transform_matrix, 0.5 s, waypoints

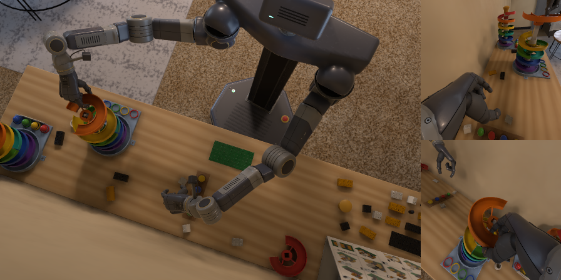R 517 -532 1052, -7 23 -97, 92 39 3, 20, tips 15 23 124, 15 70 125, 7 45 62, -11 43 56, -22 42 51. L 639 -88 977, -35 -30 -89, -70 72 3, 27, tips 15 -17 125, 15 -76 126, 6 -43 74, -10 -40 66, -22 -39 60. Base. Camera 646 75 2250, -18 -11 -98, -50 86 0
right matrix: -0.385 0.920 -0.067 0.517 0.891 0.390 0.234 -0.532 0.242 0.030 -0.970 1.052; gripper: 0.020; thumb: 0.015 0.023 0.124; index: 0.015 0.070 0.125; middle: 0.007 0.045 0.062; ring: -0.011 0.043 0.056; little: -0.022 0.042 0.051
left matrix: -0.628 -0.696 -0.348 0.639 -0.628 0.718 -0.300 -0.088 0.459 0.030 -0.888 0.977; gripper: 0.027; thumb: 0.015 -0.017 0.125; index: 0.015 -0.076 0.126; middle: 0.006 -0.043 0.074; ring: -0.010 -0.040 0.066; little: -0.022 -0.039 0.060
base: 0.000 0.000 0.000

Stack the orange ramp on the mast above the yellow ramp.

right matrix: -0.385 0.920 -0.065 0.517 0.891 0.390 0.235 -0.532 0.242 0.032 -0.970 1.038; gripper: 0.005; thumb: 0.017 0.042 0.119; index: 0.018 0.052 0.120; ring: -0.011 0.044 0.055
left matrix: -0.628 -0.696 -0.348 0.639 -0.628 0.718 -0.300 -0.087 0.458 0.030 -0.888 0.977; index: 0.015 -0.075 0.126; little: -0.021 -0.039 0.060
